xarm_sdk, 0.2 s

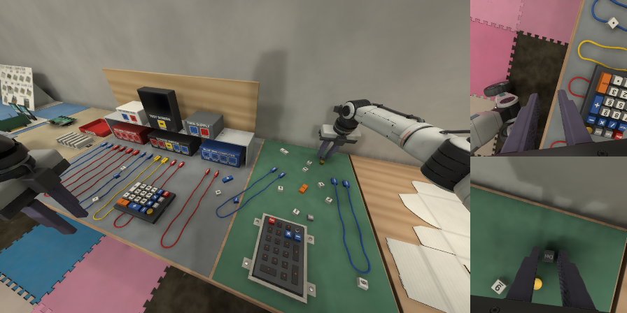R 660 -503 25, 27 -10 -96, -34 -94 0, 28. L 398 336 126, 0 0 -100, 100 -9 0, 29. Base. Head -8 39. Camera 155 -12 478, 77 -11 -63, -14 -99 0
right.set_servo_cartesian([659.7, -503.2, 24.9, 179.9, -17.0, -20.0])
right.set_gripper_position(183)
left.set_servo_cartesian([397.8, 336.0, 126.0, 180.0, 0.1, 85.1])
left.set_gripper_position(193)
base.move(0.0, 0.0, 0.0)
head.move(-8.3, 39.1)

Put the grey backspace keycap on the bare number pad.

right.set_servo_cartesian([659.7, -503.2, 16.9, 179.9, -17.1, -20.2])
right.set_gripper_position(180)
left.set_servo_cartesian([397.9, 335.9, 126.1, 180.0, 0.1, 85.1])
